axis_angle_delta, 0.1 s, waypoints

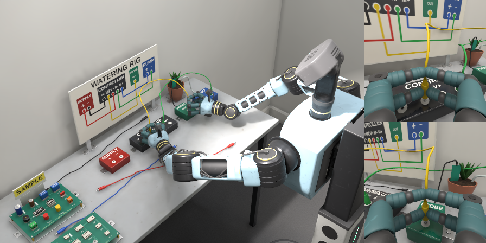R 726 -105 83, 94 34 -2, 34 -94 0, 0, tips 19 -4 108, 19 6 109, -19 9 107, -19 -9 107. L 726 126 81, 94 -34 -2, -34 -94 -1, 0, tips 19 4 109, 19 -6 109, -19 -9 107, -19 9 107. Base. Camera -411 1107 1340, 53 -56 -64, -73 -68 -2

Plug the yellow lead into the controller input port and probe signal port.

right position: 0.0 0.0 -1.4; rotation: -0.14 0.92 -0.36 0.1; thumb: 0.0 1.7 -1.9; index: 0.0 -2.4 -3.0; middle: 0.0 -2.2 -2.5; ring: 0.0 2.2 -2.6
left position: 0.0 0.0 -1.4; rotation: 0.06 0.97 0.24 0.6; gripper: 0.0; thumb: 0.0 -1.8 -2.0; index: 0.0 2.4 -3.0; middle: 0.0 2.3 -2.6; ring: 0.0 -2.3 -2.6
base: 0.0 0.0 0.0
